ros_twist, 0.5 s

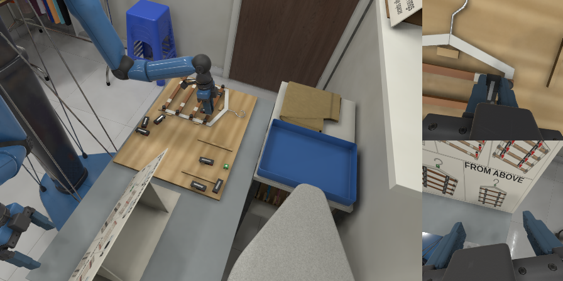R 345 -428 176, 48 4 -88, 39 -91 17, 94. L 551 301 75, 23 -1 -97, 2 -100 1, 21. Base. Camera 770 -510 920, -14 60 -78, 94 33 8

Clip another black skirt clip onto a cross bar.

right_twist: {linear: {x: 0.000, y: 0.000, z: 0.000}, angular: {x: 0.00, y: 0.00, z: 0.00}}
right_gripper: {position: 0.094}
left_twist: {linear: {x: -0.028, y: 0.032, z: -0.026}, angular: {x: 0.01, y: -0.03, z: -0.05}}
left_gripper: {position: 0.000}
cmd_vel: {linear: {x: 0.000, y: 0.000}, angular: {z: 0.000}}
